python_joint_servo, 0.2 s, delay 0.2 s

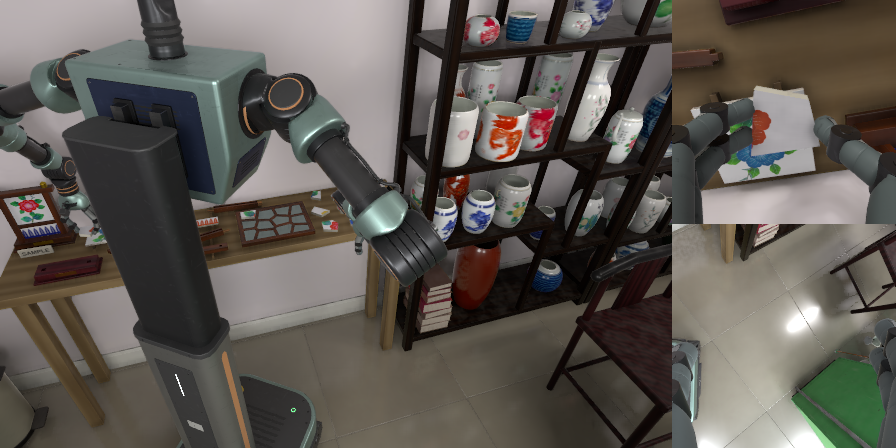R joints -52 52 140 0 -71 127, 275 -381 207, 40 -28 -87, 9 -94 34, 126, tips 0 -75 146, 12 74 147, -12 74 147. L joints -51 72 80 84 -37 -83, 187 623 78, 0 0 -100, -39 92 0, 43, tips 0 30 145, 12 -29 147, -12 -30 147. Torso joints 902. Base. Camera -600 -559 946, 75 27 -60, 34 -94 0
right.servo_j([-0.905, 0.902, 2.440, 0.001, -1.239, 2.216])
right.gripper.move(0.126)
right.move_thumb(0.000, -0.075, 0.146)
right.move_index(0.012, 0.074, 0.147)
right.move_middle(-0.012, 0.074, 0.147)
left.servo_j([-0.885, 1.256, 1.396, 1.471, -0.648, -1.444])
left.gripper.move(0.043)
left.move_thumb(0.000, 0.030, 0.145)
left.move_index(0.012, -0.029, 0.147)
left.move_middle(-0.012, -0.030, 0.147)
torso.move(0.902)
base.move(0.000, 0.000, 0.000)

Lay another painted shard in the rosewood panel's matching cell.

left.servo_j([-0.857, 1.240, 1.412, 1.426, -0.676, -1.471])
left.gripper.move(0.028)
left.move_thumb(0.000, 0.020, 0.143)
left.move_index(0.012, -0.022, 0.145)
left.move_middle(-0.012, -0.022, 0.144)
